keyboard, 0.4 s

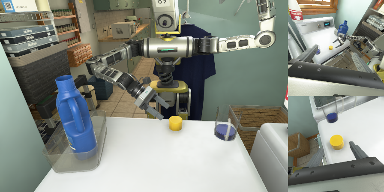R 62 397 619, 76 57 -31, -37 0 -93, 84. L 384 -10 823, -72 47 -52, -59 0 81, 110. Camera 1453, -3 46 89, 100 5 0

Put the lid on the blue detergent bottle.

R> d8 f7 s3
